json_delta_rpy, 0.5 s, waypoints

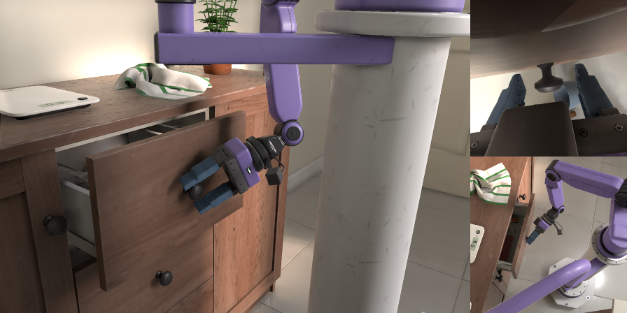R 264 198 658, -19 86 -47, 37 -38 -85, 66. Camera -417 238 980, 93 -16 -34, -16 -99 2

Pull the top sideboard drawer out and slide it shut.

{"arm": {"position": {"x": -1.8, "y": -2.5, "z": -0.1}, "grip": 0.00}}
